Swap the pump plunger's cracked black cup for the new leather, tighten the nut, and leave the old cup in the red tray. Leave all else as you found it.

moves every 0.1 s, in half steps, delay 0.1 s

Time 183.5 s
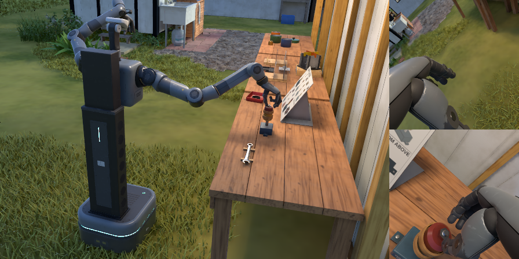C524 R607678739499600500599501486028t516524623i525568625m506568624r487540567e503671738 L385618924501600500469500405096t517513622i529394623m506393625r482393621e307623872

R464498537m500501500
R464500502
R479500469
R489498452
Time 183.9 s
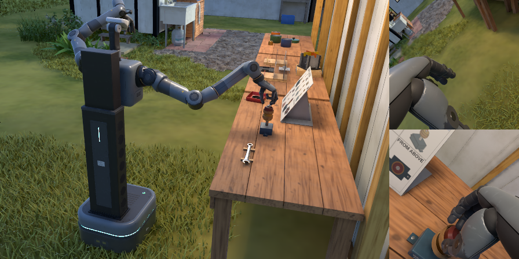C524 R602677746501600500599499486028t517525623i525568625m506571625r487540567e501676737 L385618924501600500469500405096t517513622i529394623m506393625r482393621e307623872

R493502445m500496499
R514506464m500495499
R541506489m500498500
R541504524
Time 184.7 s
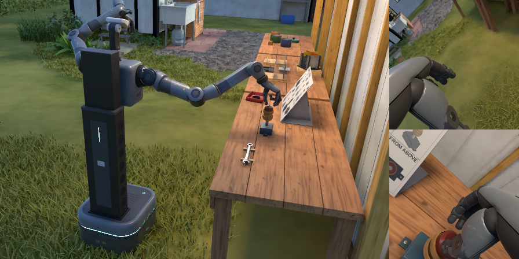C524 R605677746500600500599500486027t517525623i525568625m506568625r487540567e502674738 L385619924501600500469500405096t517513622i529394623m506393625r482393621e307623872

R479500469
R491498453
R492502442
R493506456m500496499
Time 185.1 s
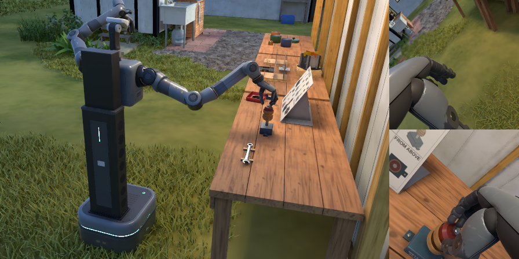C524 R602677742501600500599499486029t517525623i525568625m506572625r487540567e500675736 L385619924501600500469500405096t517513622i529394623m506393625r482393621e307623872

R496506479
hold
R502502504
R501500503
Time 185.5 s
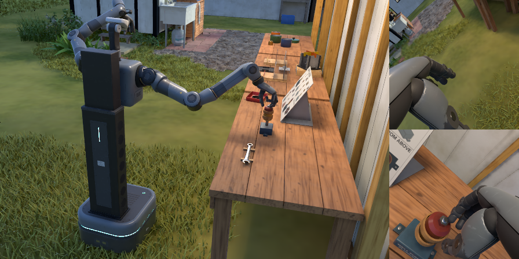C524 R601678736500600500599500486027t517525623i526569625m506568624r487540567e499676735 L385618924501600500469500405096t517513622i529394623m506393625r482393621e307623872

R502500501i500499500
R520502502
R543504507i500499500
R539504525m500501500
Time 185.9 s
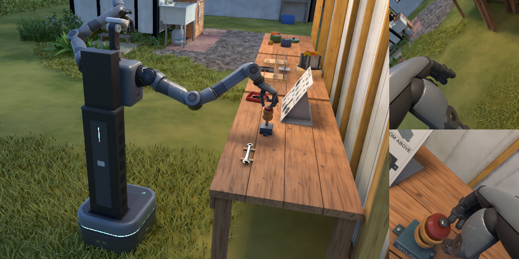C524 R602678736500600500599500486027t517525623i525568625m506568624r487540567e501674736 L385618924501600500469500405096t517513622i529394623m506393625r482393621e307623872

R519500546
R490498548
R467500536
R465502505
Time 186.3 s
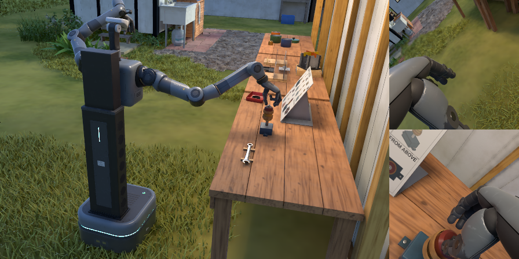C524 R606678745500600500599500486028t517524623i525568625m506569624r487540567e503672739 L385618924501600500469500405096t517513622i529394623m506393625r482393621e307623872

R478500471i500501500
R488498449m500499500
R492504442e492494479
R515506462m500495499
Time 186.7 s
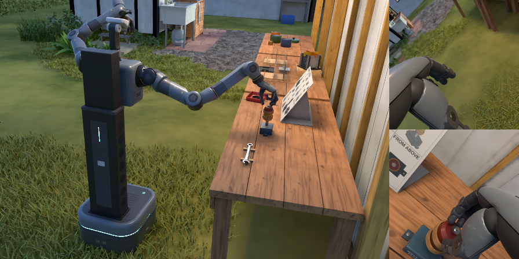C524 R601677740501600500599499486028t517525623i526569624m506570625r487540567e500675735 L384619924501600500469500405096t517513622i529394623m506393625r482393621e307623872

R541508489m500499500
R540504526i500499500
R521500552
R490498552
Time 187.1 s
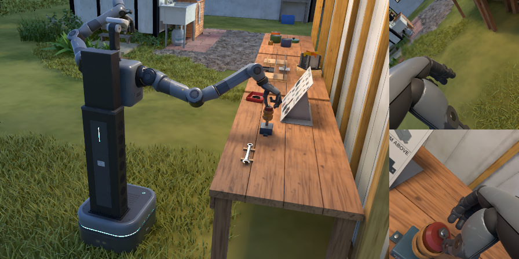C524 R607678738499600500599501486029t515523624i526569625m506568624r487540567e503670738 L385618924501600500468500405096t517513622i529394623m506393625r482393621e307623872

R466500538t502504500
R466502503
R479500469
R490498450t500499500
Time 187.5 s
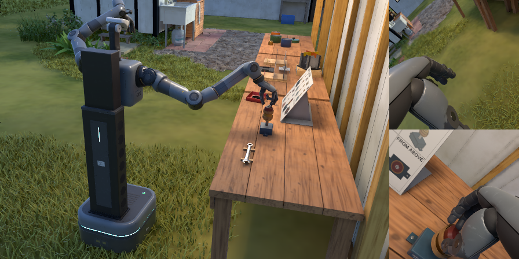C524 R602678746500600500599500486027t517525624i525568624m506569625r487540567e501675737 L385619924501600500469500405096t517513622i529394623m506393625r482393621e307623872

R493502440
R513504459m500496499 L500498496
R538506490
R540504526
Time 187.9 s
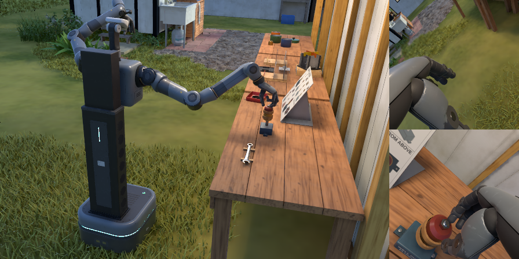C524 R602678736500600501599500486028t517525624i526569625m506569625r487540567e500674736 L384618924501600500469500405096t517513622i529394623m506393625r482393621e307623872

R522500550m500501500 L500502504
R490498552t501503500
R466498538t502505499e485530486
R465500505t500502500
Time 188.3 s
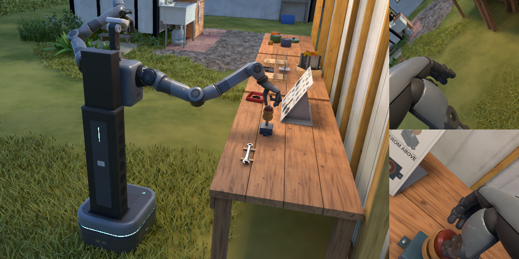C524 R606678744500600500599500486029t517523624i525568624m506569624r487540567e503672739 L385619924501600500469500405096t517513622i529394623m506393625r482393621e307623872

R479498469
R489498452m500499500
R493504445m500496500
R516504465m500496500
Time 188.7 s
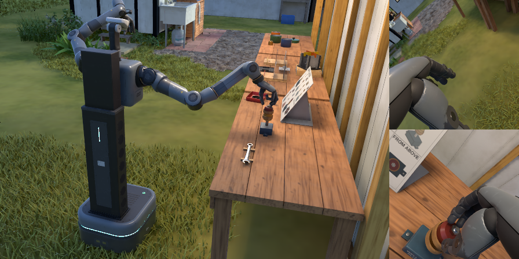C524 R601677741501600500599499486028t517525624i525568625m506571625r487540567e500675736 L384619924501600500469500405096t517513622i529394623m506393625r482393621e307623872

R541508489m500499500
R541504524
R520500549
R488498551
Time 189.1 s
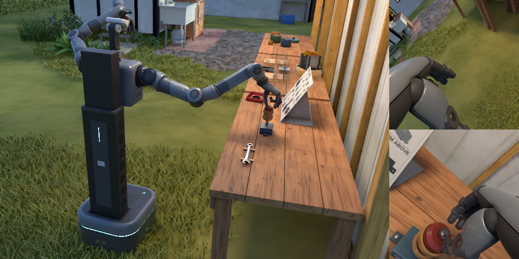C524 R607678738499600500599501486029t515522624i525568625m506568625r487540567e503670738 L385618924501600500469500405096t517513622i529394623m506393625r482393621e307623872

R466498538t503505499
R466500503t501501500
R479500469e483512478
R489498452
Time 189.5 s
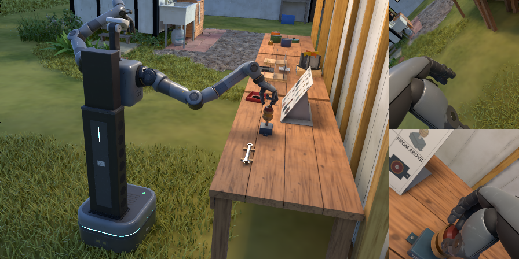C524 R602678746500600500599500486027t517526623i525568624m506569625r487540567e501676738 L385619924501600500469500405096t517513622i529394623m506393625r482393621e307623872

R491502444
R495504458m500496499
Rm500499500 L503500499
hold
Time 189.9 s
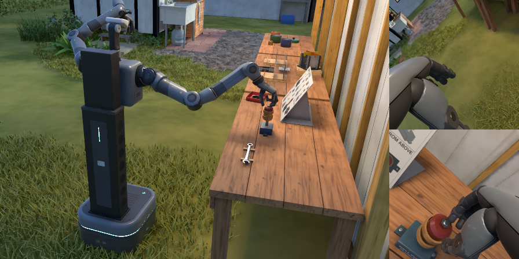C524 R601677736501600500599500486028t517525624i526570625m506569625r487540567e499675734 L384618924501600500469500405096t517513622i529394623m506393625r482393621e307623872

R501502503 L500500500
Rt500499500i500501500m500502500
R499492502t500493500i501507500m500507500
R501484503t500491500i501510500m500509500
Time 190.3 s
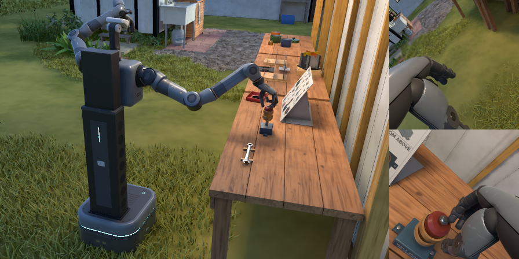C524 R601678736500600500599500486028t517525624i526570625m506569625r487540567e499675734 L385618924501600500469500405096t517513622i529394623m506393625r482393621e307623872

R501476503i501509500
R498472499i500503500m500504500
R484478472500502500500
R467492441500508500500
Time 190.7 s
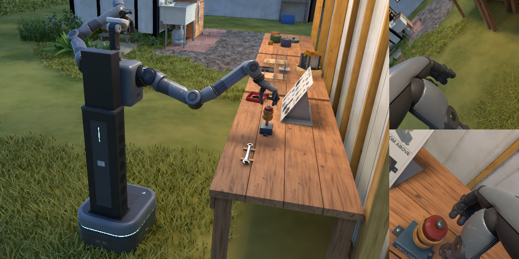C524 R601673736500600500599500486045t517516624i526579625m506577625r487540567e500673735 L385618924501600500469500405096t517513622i529394623m506393625r482393621e307623872

R455500418500510500500
R450500408500512500500
R446508406499510502500e466520464
R447520409499508502500e463522464
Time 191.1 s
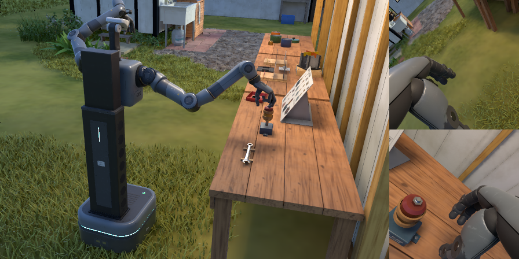C524 R591673717500600501598500478045t517516624i526578625m506578625r487540567e493678727 L385618924501600500469500405096t517513622i529394623m506393625r482393621e307623872

R451532411e460528469
R453544414e458532473
R454550417
R454550417
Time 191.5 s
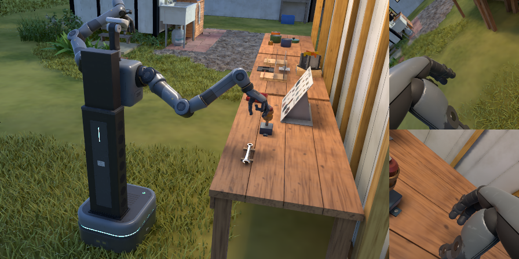C524 R581680700500600501597500476045t517516624i526578625m506578625r487540567e487683722 L385618924501600500469500405096t517513622i529394623m506393625r482393621e307623872

R454550417
R452552416
R454552417
R455550418
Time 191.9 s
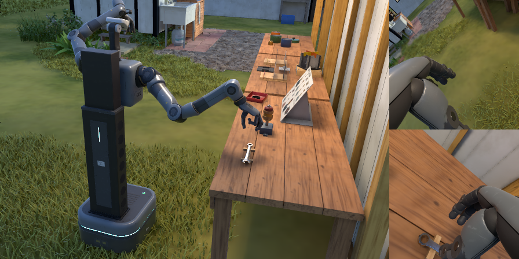C524 R569693680500600501597500476045t517516624i526578625m506578625r487540567e476689717 L385618924501600500469500405096t517513622i529394623m506393625r482393621e307623872

R462540434
R472528453498502499500
R486516476
hold
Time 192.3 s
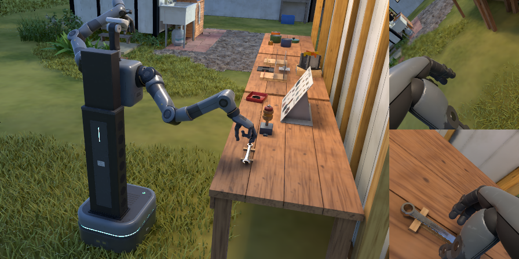C524 R562701667500600501597500475045t517516624i526578625m506578625r487540567e472690715 L385618924501600500469500405096t517513622i529394623m506393625r482393621e307623872

R500500500
hold
R500500500
R516514500
R532534500500498500500
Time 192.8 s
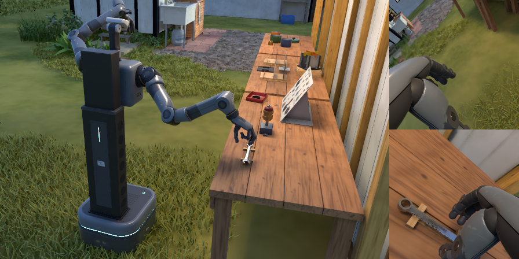C524 R562702666500600500597500475045t517516624i526578625m506578625r487540567e472690715 L385618924501600500469500405096t517513622i529394623m506393625r482393621e307623872

R534548501 L502500501
R523554500
R512544500
R503528499500500500500
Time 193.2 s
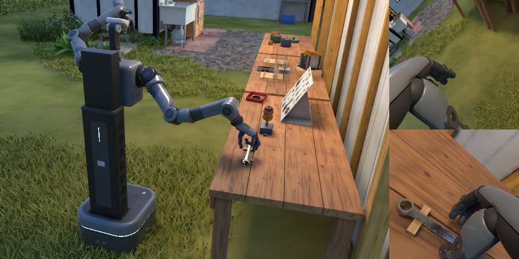C524 R568711666500600500597500476045t517516624i526578625m506578625r487540567e474690717 L385618924501600500469500405096t517513622i529394623m506393625r482393621e307623872

R500518500
R500514500
hold
R498502499
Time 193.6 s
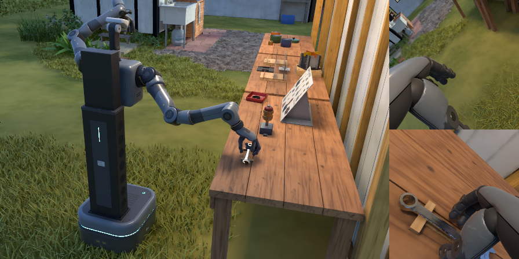C524 R569716666500600500597500476045t517516624i526578625m506578625r487540567e474692718 L385618924501600500469500405096t517513622i529394623m506393625r482393621e307623872

hold
hold
R500500500
R500502500
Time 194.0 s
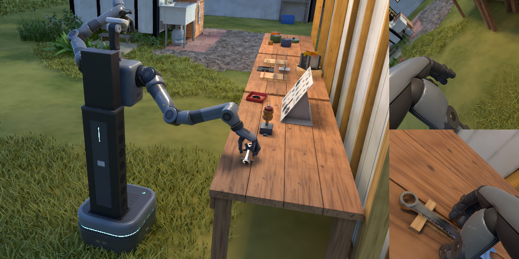C524 R568716666500600500597500476045t517516624i526578625m506578625r487540567e474692717 L385618924501600500469500405096t517513622i529394623m506393625r482393621e307623872

R500504500
R500504500
R500504500
R500504500
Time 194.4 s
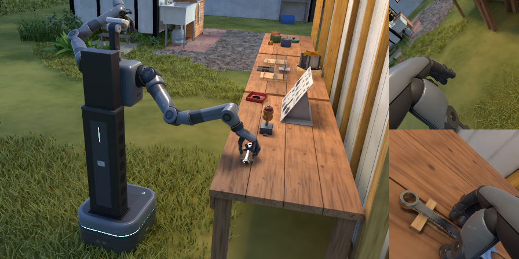C524 R569717666500600500597500476045t517516624i526578625m506578625r487540567e474692718 L385618924501600500469500405096t517513622i529394623m506393625r482393621e307623872

R500504500
R500504500
R500504500
R500500500
hold
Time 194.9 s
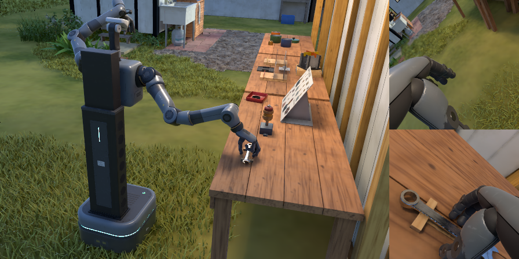C524 R568717666500600500597500476045t517516624i526578625m506578625r487540567e474692718 L385618924501600500469500405096t517513622i529394623m506393625r482393621e307623872

hold
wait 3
R500498500t500506500i500495500m500495500
R500494500
R500492500498500499500t500506500i500495500m500495500
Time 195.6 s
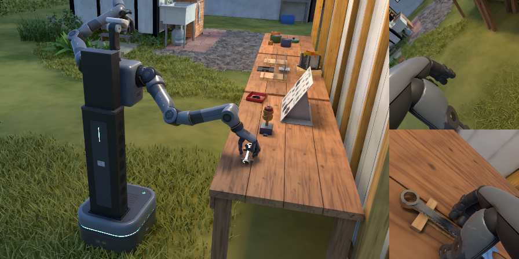C524 R569717666500600500597500476044t517517624i526577625m506577625r487540567e474692718 L385618924501600500469500405096t517513622i529394623m506393625r482393621e307623872

R499494502t500505500i500495500m500495500
Rt500502500i500499500m500498500r500500499
Rt500506499i500497500m500497499r500500497
Rt500501500i500499500m500499500r500500499
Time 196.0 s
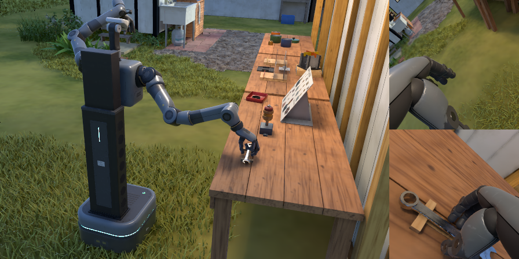C524 R568716667500600500597500476031t517523624i526571625m506571625r487540567e473692718 L385618924501600500469500405096t517513622i529394623m506393625r482393621e307623872

Rt500504499i500497499m500497499r500500499
Rt500499500i500499500m500499500r500500502
R500498500
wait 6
Rt500504500i500495500m500496500
hold
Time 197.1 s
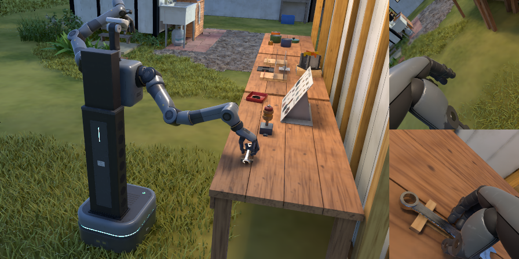C524 R569716667500600500597500476027t517525623i526569625m506569624r487540567e473692718 L385618924501600500469500405096t517513622i529394623m506393625r482393621e307623872

Rt500504500i500495500m500496500
Rt500503500i499495500m500496500
Rt500503500i500495500m500496500
Rt500503500i499494500m500496500
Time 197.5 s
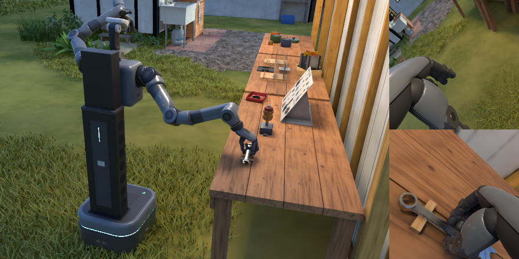C524 R569716667500600500597500476018t517529623i525564625m506564624r487540567e473692718 L385618924501600500469500405096t517513622i529394623m506393625r482393621e307623872

Rt500499500i500499500m500495500
Rt500503499i500498499m500499499r500500499
Rt501508498i500497499m500499499r500500497
Rt501511497i500496498m500499498
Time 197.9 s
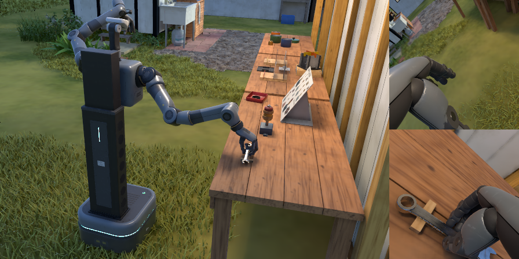C524 R569716667500600500597500476015t517529624i525561625m506561625r487540567e474692718 L385618924501600500469500405096t517513622i529394623m506393625r482393621e307623872

Rt501509498m500498499r500500497
Ri500495499m500496499r500500497
Rr500500497
Rr500500497
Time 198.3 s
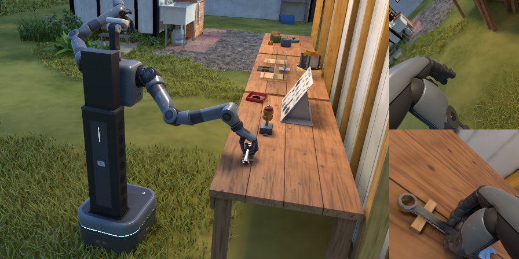C524 R568716667500600500597500476014t517531623i525561625m506562624r487540563e473692718 L385618924501600500469500405096t517513622i529394623m506393625r482393621e307623872

Rt501508498r500500497
R500498500t501513496i499492497m500494497
R500494500t502517495i499491497m500493497r500501498
R500486500r500501498
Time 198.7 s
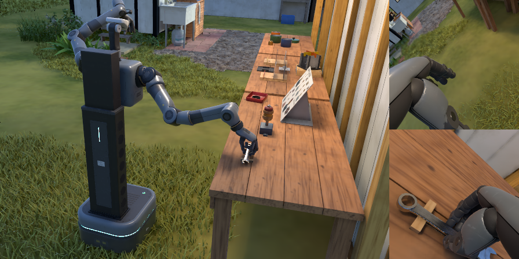C524 R568716667500600500597500476013t517531623i525560625m506561624r487540559e474692718 L385618924501600500469500405096t517513622i529394623m506393625r482393621e307623872

R500478500t502518494i499490497m500492497
R498474499r500501498
R498474499
R494470515500494500500
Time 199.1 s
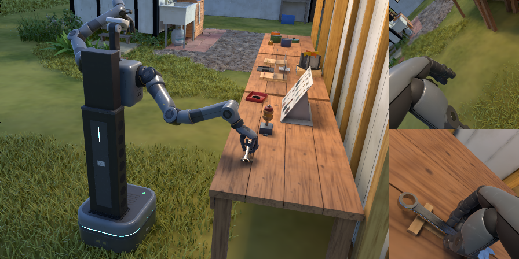C524 R568712666500600500597500476012t517532623i525560625m506561624r487541557e474691717 L385618924501600500469500405096t517513622i529394623m506393625r482393621e307623872

R485460542500482500500
R476450565500470500500
R471442576499464502500
R470438582501462503500
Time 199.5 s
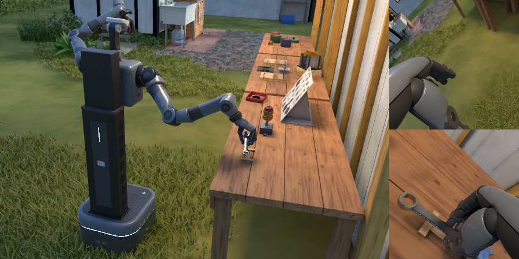C524 R565702676501600499600499492012t517532623i525560625m506561624r487542556e471693716 L385618924501600500469500405096t517513622i529394623m506393625r482393621e307623872

R471440581502464501500
R473440582502464501500
R472440583501462503500
R475442583501462503500e494480483
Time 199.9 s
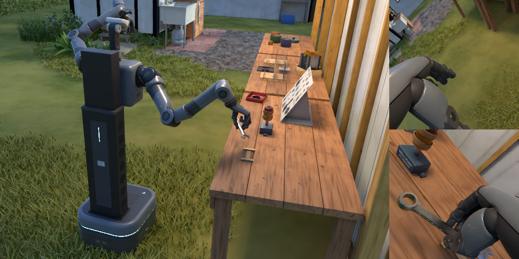C524 R559690692501600499599499516012t517532623i525560625m506561624r487542556e470693716 L385618924501600500469500405096t517513622i529394623m506393625r482393621e307623872

R482446582502460501500e483466467
R488456579502462501500e494468475
R495466576502462501500e503470483
R505476575502462501500e509470489
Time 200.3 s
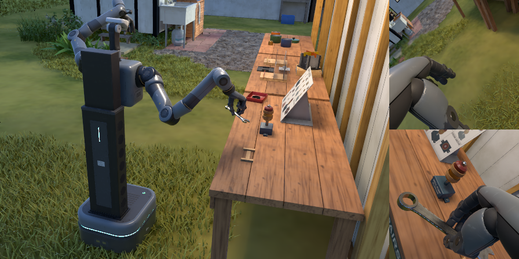C524 R555678711501600499588500547012t517532623i525560625m506561624r487542556e469687711 L385618924501600500469500405096t517513622i529394623m506393625r482393621e307623872

R513482573502462501500
R518488568502462501500
R521494566502462501500
R524498565500462500500
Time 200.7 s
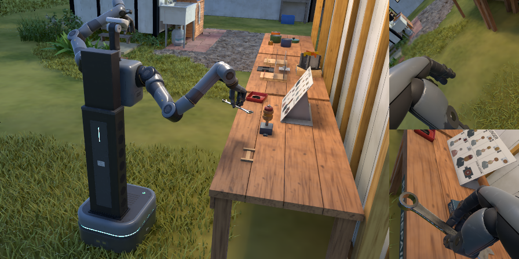C524 R557675725500600500574500568012t517532623i525560625m506561624r487542556e473683712 L385618924501600500469500405096t517513622i529394623m506393625r482393621e307623872

R526498566500462500500e529470506
R526498566500464500500e527460502
R524498565500464500500e534466513
R528502558500468500500
